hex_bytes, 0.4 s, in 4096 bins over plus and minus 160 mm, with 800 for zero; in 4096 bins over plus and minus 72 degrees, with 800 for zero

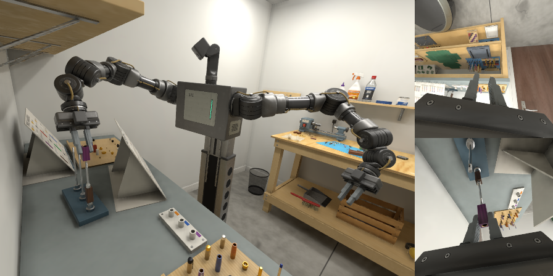R -367 234 557, 39 85 -36, 68 0 73, 19. L 557 366 612, -61 74 -28, 35 -7 -93, 22. Base. Camera 1341, 3 28 96, 100 -9 0

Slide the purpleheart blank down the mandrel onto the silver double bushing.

80C7FE84A800800800E28800800800800800800CBE800800800
